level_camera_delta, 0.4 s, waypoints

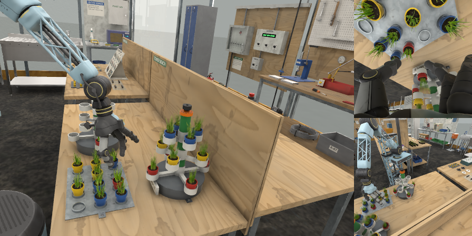R -190 508 799, 26 96 -7, 30 -1 96, 60, tips 0 -43 176, 30 124 157, 0 40 178, -30 124 157. Camera 1408, 4 37 93, 99 -10 0

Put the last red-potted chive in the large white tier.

R510561478499500499501t500500500i500500500m500501500r500500500
